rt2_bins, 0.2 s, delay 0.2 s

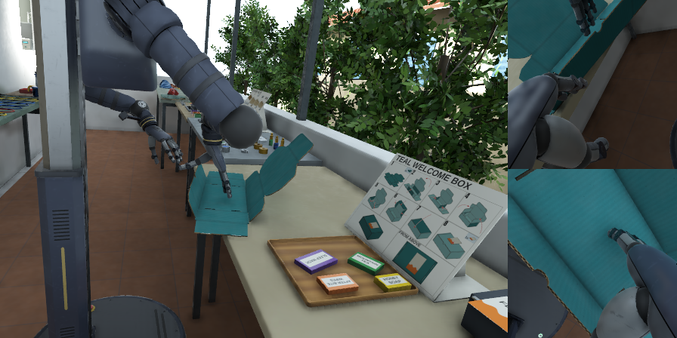R 274 -37 867, -57 1 -82, 82 -2 -57, 96, tips 17 -31 114, 27 143 97, 8 157 98, -18 145 97, -40 123 85. L 177 228 862, 5 -19 -98, -67 72 -17, 75, tips 15 -33 124, 23 -120 118, 4 -125 121, -14 -122 116, -32 -112 97. Base. Camera 35 -1048 1234, 37 89 -28, 93 -35 11

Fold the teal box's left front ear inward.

0 130 130 115 127 121 123 0 128 128 128 128 128 128 128 128 128 128 128 128 128 128 128 150 139 135 108 150 135 56 128 128 128 128 128 128 128 128 128 128 128 128 128 128 128 128 128 128
